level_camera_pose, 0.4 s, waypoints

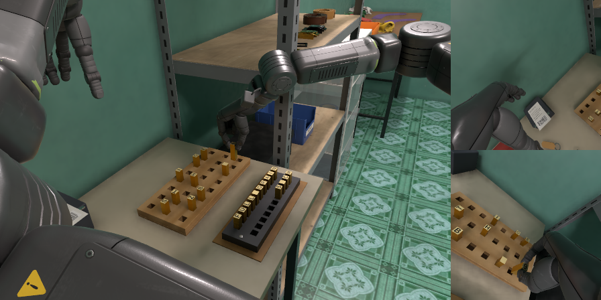R 1 409 705, 0 100 0, -86 0 50, 1, tips 15 35 124, 16 58 125, 7 44 68, -10 40 60, -21 40 54. L -227 150 463, 0 100 0, 73 0 -68, 96, tips 15 12 123, 21 -106 124, 4 -106 125, -13 -107 122, -28 -104 102. Base. Camera 1283, -2 51 86, 100 5 0
R500602426500600500414500550001t500500500i500500500m500500500r500500500l500500500 L443538366500600500573500432096t500500500i500500500m500500500r500500500l500500500 B500500500

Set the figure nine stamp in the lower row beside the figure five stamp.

R510598411500600500414500551000t502511497i502490497m500500495r500502496l500500498
